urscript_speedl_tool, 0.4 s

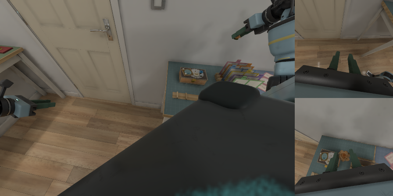R 477 240 597, -16 80 58, 96 -1 27, 34. L -469 416 284, 30 73 61, 90 0 -44, 27. Base. Head -34 53. Camera 535, 0 80 61, 100 0 0

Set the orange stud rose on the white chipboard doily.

speedl(in_tool([-0.021, -0.152, 0.127, 0.06, 0.13, -0.05]), a=5) # right
rq_move(182) # right
speedl(in_tool([0.000, 0.000, 0.000, 0.00, 0.00, 0.00]), a=5) # left
rq_move(193) # left
set_base([0.000, 0.000, 0.000])
set_head([0.00, 0.00])
